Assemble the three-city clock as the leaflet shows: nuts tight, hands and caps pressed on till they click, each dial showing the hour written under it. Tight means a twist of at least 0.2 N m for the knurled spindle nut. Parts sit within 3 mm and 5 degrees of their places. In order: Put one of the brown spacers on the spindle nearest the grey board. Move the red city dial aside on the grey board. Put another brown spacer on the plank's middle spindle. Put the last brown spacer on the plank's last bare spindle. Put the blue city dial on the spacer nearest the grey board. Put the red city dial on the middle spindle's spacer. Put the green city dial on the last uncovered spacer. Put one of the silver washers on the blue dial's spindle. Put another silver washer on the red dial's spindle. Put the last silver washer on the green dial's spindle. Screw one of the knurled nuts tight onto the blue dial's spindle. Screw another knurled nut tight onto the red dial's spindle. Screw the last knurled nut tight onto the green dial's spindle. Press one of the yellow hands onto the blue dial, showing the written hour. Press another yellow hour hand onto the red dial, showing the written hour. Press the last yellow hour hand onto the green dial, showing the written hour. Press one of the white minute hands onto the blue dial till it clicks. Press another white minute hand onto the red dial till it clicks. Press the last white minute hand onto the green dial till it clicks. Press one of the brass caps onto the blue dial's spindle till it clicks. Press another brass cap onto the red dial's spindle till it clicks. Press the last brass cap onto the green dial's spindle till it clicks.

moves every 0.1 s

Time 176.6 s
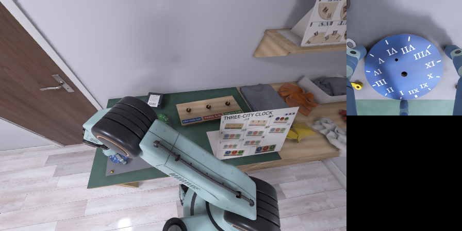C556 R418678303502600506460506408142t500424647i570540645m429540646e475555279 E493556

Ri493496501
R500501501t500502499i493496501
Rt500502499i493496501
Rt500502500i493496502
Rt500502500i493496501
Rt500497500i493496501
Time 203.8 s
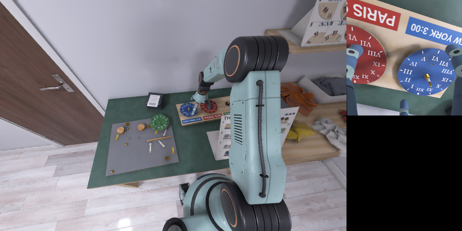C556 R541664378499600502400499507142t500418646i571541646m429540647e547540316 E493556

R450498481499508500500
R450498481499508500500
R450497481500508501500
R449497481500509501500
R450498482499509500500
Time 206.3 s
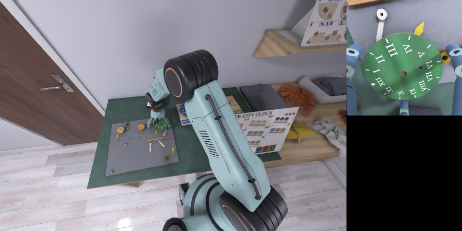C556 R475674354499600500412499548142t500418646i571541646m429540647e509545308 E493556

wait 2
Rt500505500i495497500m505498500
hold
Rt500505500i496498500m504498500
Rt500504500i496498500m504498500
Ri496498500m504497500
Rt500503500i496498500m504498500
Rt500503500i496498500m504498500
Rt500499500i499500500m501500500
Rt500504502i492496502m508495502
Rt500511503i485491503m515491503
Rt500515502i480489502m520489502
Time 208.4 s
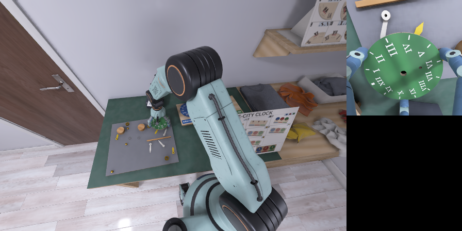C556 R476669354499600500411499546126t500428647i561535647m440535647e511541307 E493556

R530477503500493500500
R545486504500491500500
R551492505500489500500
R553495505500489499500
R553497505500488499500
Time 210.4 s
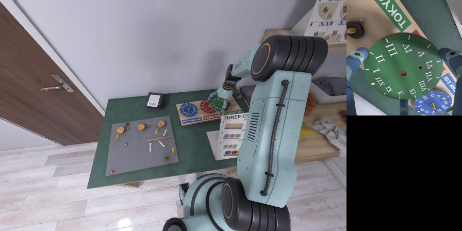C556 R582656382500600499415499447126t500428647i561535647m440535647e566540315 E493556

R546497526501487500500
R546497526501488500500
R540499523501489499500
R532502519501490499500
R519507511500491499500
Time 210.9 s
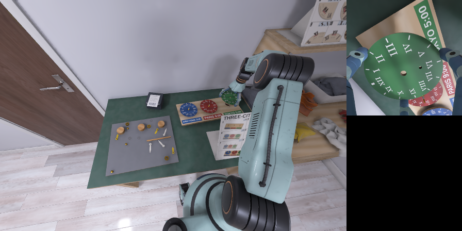C556 R605655395500600500429500429125t500428647i561535647m440535647e577554321 E493556

R507510504500493500500
R501506501501496500500
hold
hold
hold
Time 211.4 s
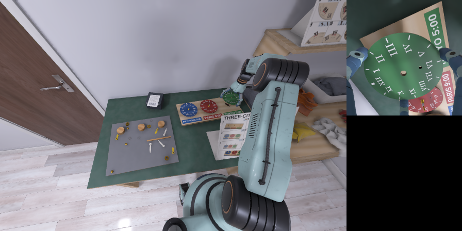C556 R607658396500600500434500425125t500428647i561535647m440535647e579557323 E493556

R500505501
R499510501
R499516500
R500519500
R500517500500500499500
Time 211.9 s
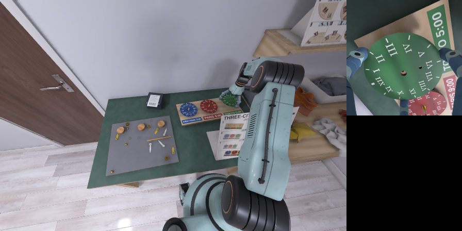C556 R607665396500600500434500425125t500428647i561535647m440535647e579560324 E493556

R500511500
R500506500
R500502500
hold
hold
R500500500
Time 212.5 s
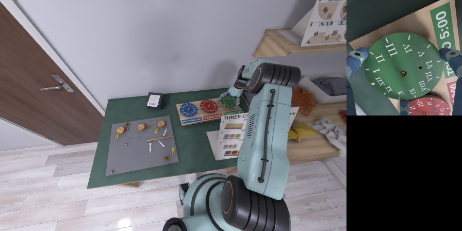C556 R607668396501600500434501425125t500428647i561535647m440535647e579562325 E493556

R500502500
R500504500
R500504500
R500504500
R500504500
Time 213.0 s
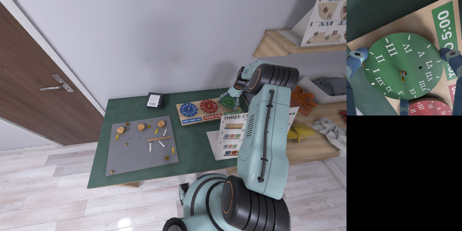C556 R607670396501600500434501425125t500428647i561535647m440535647e579563325 E493556

R500504500
R500504500
R500505500
R500505500
R500504500
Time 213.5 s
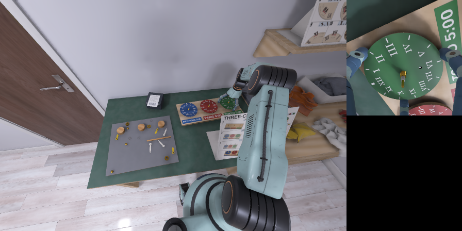C556 R607672396501600500434501425125t500428647i561535647m440535647e579565326 E493556

R500502500
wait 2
R500501500t500506501i490495502m510495502
Rt500501500i500500501m500500501
Rt500498500i502501500m498501500
Rt500496500i503502500m497502500
Rt500494501i509505500m491505500
Rt500492500
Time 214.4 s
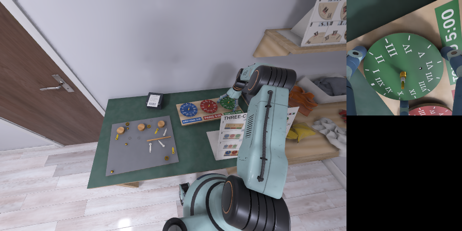C556 R607673396501600500434501425138t500422647i567538647m434538647e579565326 E493556

Rt500495499
hold
hold
Ri499500500
hold
hold
Rt500501500
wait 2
R500494500t500512500i490494499m511494499
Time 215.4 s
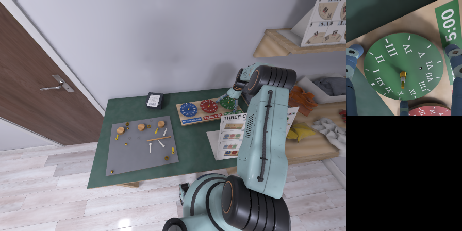C556 R607673396501600500434501425142t500418646i571541647m429541647e579565326 E493556

R499486500
R496475499t500510500i491495499m508495499
R490467497499499500500t500507500i491495500m509495500
R474472493499498500500t500506500i489494500m510494500
R457483490500498500500t500505500i490494500m510494500
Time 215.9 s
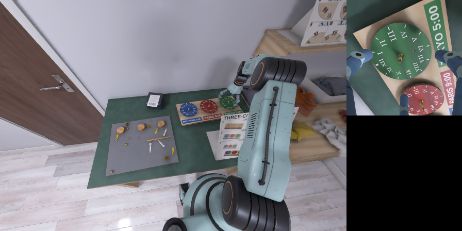C556 R601660395501600500435501424111t500435647i554531647m446531647e575555323 E493556

R448492488500498500500t500506500i490494500m510494500
R446497487499498501500t500507500i490494500m510494500
R445500487499497501500t500508500i490494500m510494500
R446500488t500508500i490494495m510494496
R446500487500497500500t500509500i490494491m510494492
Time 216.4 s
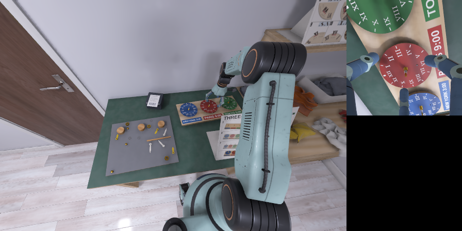C556 R571658388501600500439501421080t500446647i538522645m461522646e560543318 E493556

R446501487500497500500t500509500i488493487m512494487
R446501487499497501500t500511496i490494491m510494490
R446501487499497501500t500512491i491495495m509495494
R445500487500496501500t500511488i491495498m509495498
R445500487500496501500t500512490i495497499m505497499
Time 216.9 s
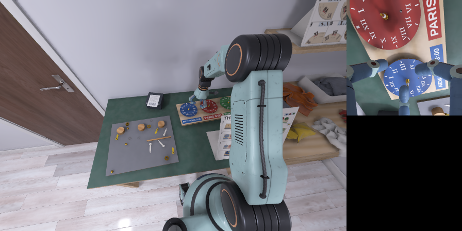C556 R541658381501600500444501417043t500464638i522513633m477513633e545538315 E493556

R446500487499497500500t500510495i495497500m505497500
R446501488499497500500t500507498m504498500
R445501487500496501500t500505499
R445501487500496501500t500504500
R447501487500497501500t500505500
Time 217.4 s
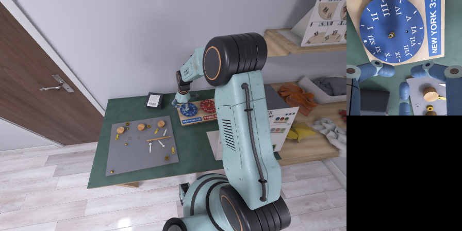C556 R511658374501600500450500413027t500476633i518510633m483510633e531537312 E493556

R446501487500497501500t500503499i498499499m502499499
R446500488500497501500t500505498i494497497m506497497
R446500488500497501500t500501499i498499499m502499499
R447501487499497500500t500503499i496498498m504498498
R446501488499497500500t500500501i503502501m497502501
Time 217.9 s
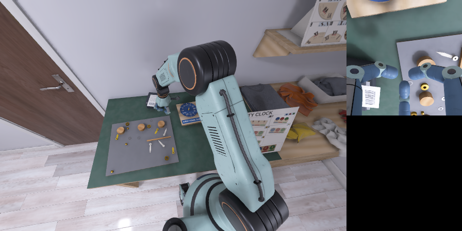C556 R481659367501600500455500411018t500480631i514508631m487508631e516541309 E493556

R446503488500497501500m496502502
R450508488500497501500i503502502m496502502
R465520491
R481530496500498501500
R493527499500498501500
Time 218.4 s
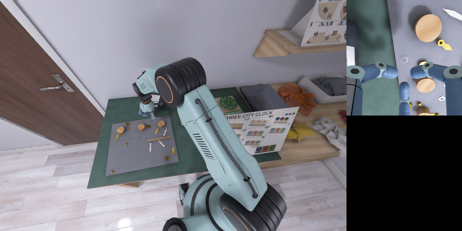C556 R459667361501600499459500409023t500481632i517510633m483510633e503551309 E493556

R498517500
R500507500
R501503499500499500500
hold
R500500500
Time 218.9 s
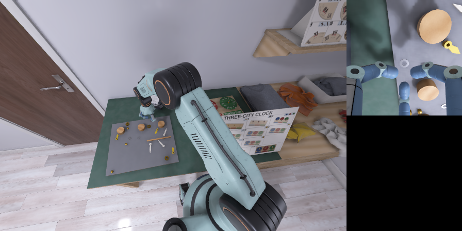C556 R459672361500600499461499408023t500481632i517510633m483510633e502554310 E493556

hold
R500505500
R501511500501500500500
R501517500
R501521500
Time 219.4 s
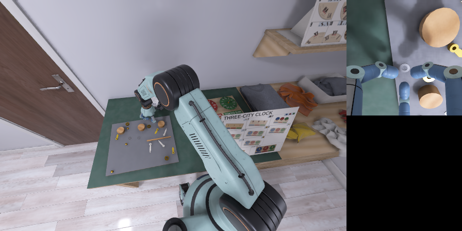C556 R459677361500600500461500408023t500481632i517510633m483510633e501556311 E493556

R501519500
R500513501
R500507500
R500502500
hold
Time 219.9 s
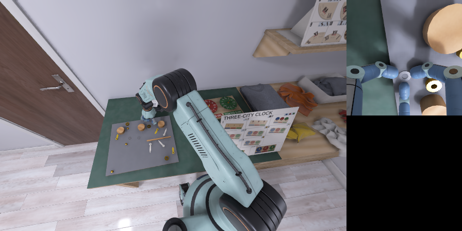C556 R459682361500600500461500408023t500481632i516510632m483510632e500560312 E493556

hold
Rt500505500i496497500m504498500
R500502500
Rt500505500m504498500
R500503500t500504501i496498501m504498501
Rt500499500i500500501m500500501
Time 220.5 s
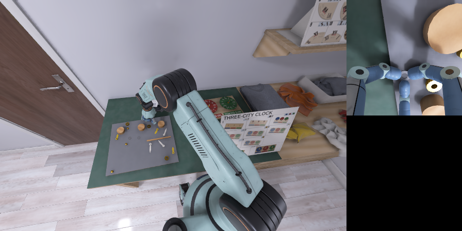C556 R459682362500600500461500408014t500486633i513508633m487508633e500560312 E493556

Rt500500499i497498498m502498498
R500503500500500500500t500501498m503498497
hold
hold
R500494500
R502487500
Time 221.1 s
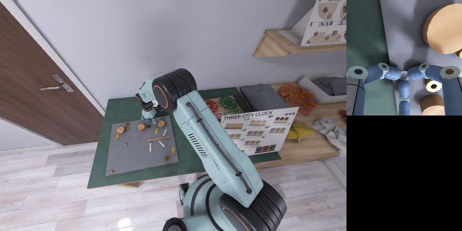C556 R459681361500600500461500408014t500485632i513507632m487508632e500559312 E493556

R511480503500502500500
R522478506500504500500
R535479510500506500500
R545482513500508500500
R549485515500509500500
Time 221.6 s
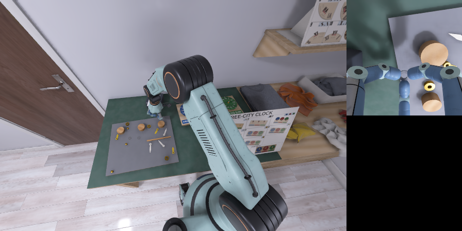C556 R474670365499600501453500412014t500485632i513507632m487508632e510549312 E493556

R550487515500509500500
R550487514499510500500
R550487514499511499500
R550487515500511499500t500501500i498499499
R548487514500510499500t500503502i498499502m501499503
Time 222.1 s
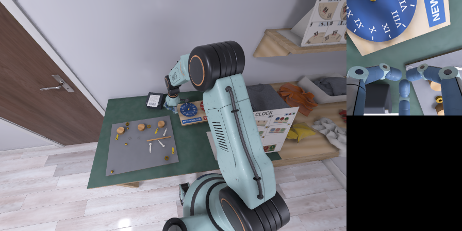C556 R501663374499600500436500423009t500487631i510506631m489506630e526541313 E493556

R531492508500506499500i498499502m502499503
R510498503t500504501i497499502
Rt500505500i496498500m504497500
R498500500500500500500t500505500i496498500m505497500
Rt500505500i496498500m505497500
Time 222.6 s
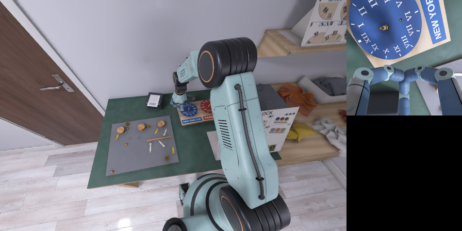C556 R509661376500600500432500426000t500492633i507504633m492504634e530540314 E493556

Rt500502498i497498497m503498497
R500499500t500502497i496497496m503498496
R500494500t500498498i501500497m499500497
R497491499t500492500i507503499m494504499
R488492496500502500500t500489500i510505500m491506500
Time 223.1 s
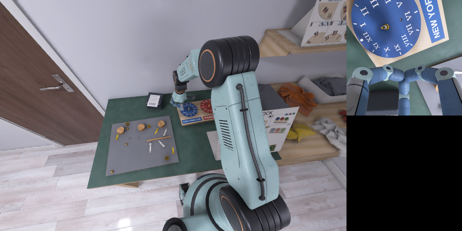C556 R509659376500600501432500426004t500490632i508505632m491505632e530539313 E493556

R478500493500504500500t500491500i509505501
R468513491500505500500
R464524490499507500500
R468527491499508500500
R477523494500507500500
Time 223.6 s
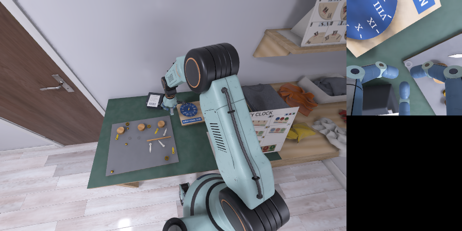C556 R493666371500600500425500434023t500481632i517510633m484510633e521544314 E493556

R488517496500506500500
R496511499500505500500
R499506500
hold
hold
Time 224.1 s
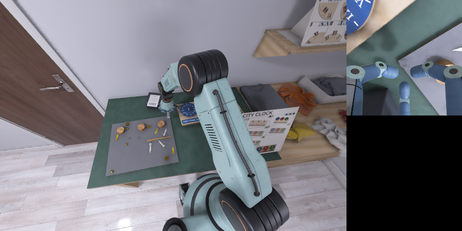C556 R490672370500600500420500440023t500481632i517510633m484510633e518548315 E493556

R501505499
R501511499
R500517500
R500521500501501501500
R500519500
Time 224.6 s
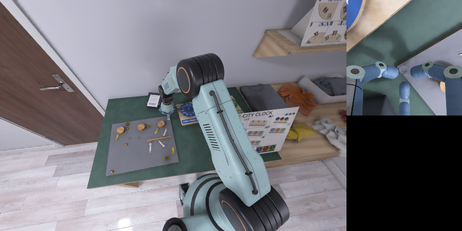C556 R490679370500600500420500440023t500481632i517510633m484510633e517552317 E493556

R500514500
R500506500
hold
Rm499500500
hold
hold
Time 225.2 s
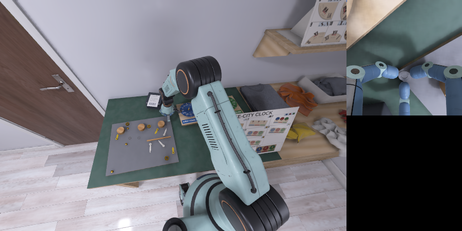C556 R490682370499600500420500440022t500481632i516509632m483510632e516554318 E493556

R500502500t500499501
R500503500m499500501
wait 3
Ri501501501
Ri501501502
hold
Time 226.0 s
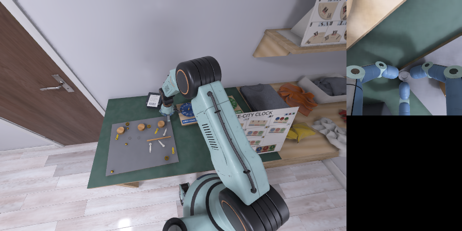C556 R490682370499600501420500440022t500481632i516509632m483510632e516554319 E493556

Rt500499502
Rm499500502
hold
Rt500504501i497498501m504497501
Ri496498500m504497500
Rt500505500i496497500m505497500
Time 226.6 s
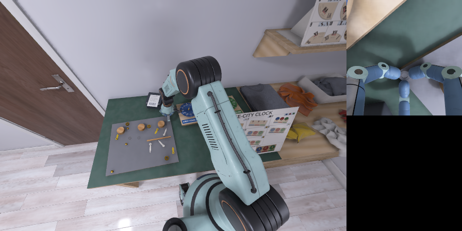C556 R490682370499600501420500440015t500485633i514508632m487507632e516554318 E493556

Rt500504500i496498500m505498500
Rt500499500i500499500m501500500
Rt500501499i497498498m503498498
Rt500501498i496498497m504498497
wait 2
R500495500i497499498
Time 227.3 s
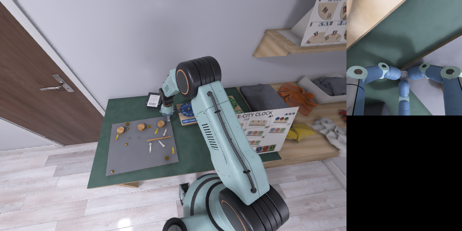C556 R490682370499600501420500440014t500485632i513507632m487507632e516554318 E493556

R501489500
R507481501500501500500
R515476504500503500500
R527475508499505500500
R537476511499507500500
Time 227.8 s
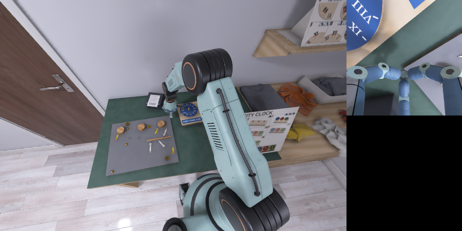C556 R497672372499600500417500444014t500485632i513507632m487507632e522547316 E493556

R542478512500509500500
R544479512500509499500
R544480512499509499500
R542481512499510499500
R537485511500509499500
